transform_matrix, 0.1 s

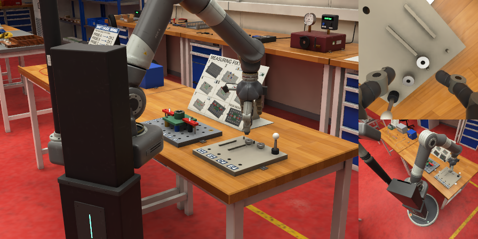R 462 -297 105, 0 1 -100, 98 19 0, 63, tips 0 -48 176, 30 122 160, 0 38 178, -30 125 157. Base. Camera -1105 -778 674, 85 42 -32, 44 -90 -3
matrix: -0.192 0.981 -0.002 0.462 0.981 0.192 0.008 -0.297 0.008 -0.001 -1.000 0.105; gripper: 0.063; thumb: 0.000 -0.048 0.176; index: 0.030 0.122 0.160; middle: 0.000 0.038 0.178; ring: -0.030 0.125 0.157
base: 0.000 0.000 0.000

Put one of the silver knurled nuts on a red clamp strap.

matrix: -0.286 0.958 -0.005 0.454 0.958 0.286 -0.001 -0.339 0.000 -0.005 -1.000 0.096; gripper: 0.055; thumb: 0.000 -0.047 0.175; index: 0.030 0.125 0.157; middle: 0.000 0.033 0.177
base: 0.000 0.000 -0.001
